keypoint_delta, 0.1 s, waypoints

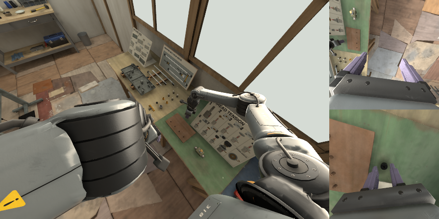R 202 842 437, 0 100 0, 47 0 88, 34. L -70 389 79, 0 100 0, -80 0 -60, 94. Base. Camera 879, 0 86 51, 100 0 0

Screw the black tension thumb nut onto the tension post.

R500506500503500506497500494 L500500500 B500500500
